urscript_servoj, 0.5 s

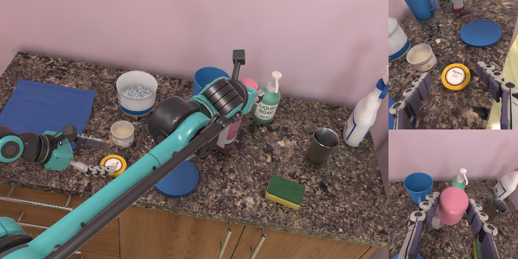R joints -10 36 88 23 36 152, 850 25 272, 76 36 -54, 43 -90 0, 50. L joints 7 1 142 22 38 153, 545 181 61, 81 -13 -57, -16 -99 0, 86. Torso joints 27. Camera 252 -412 903, 48 47 -74, 78 -61 12
servoj([-0.1733, 0.6251, 1.5329, 0.4006, 0.6263, 2.6591]) # right
rq_move(145) # right
servoj([0.1175, 0.0258, 2.4837, 0.3787, 0.6629, 2.6760]) # left
rq_move(66) # left
set_torso([0.027])

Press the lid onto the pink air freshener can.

servoj([-0.2145, 0.7544, 1.4354, 0.4071, 0.6130, 2.6546]) # right
rq_move(166) # right
servoj([0.1183, 0.0242, 2.4829, 0.3809, 0.6633, 2.6738]) # left
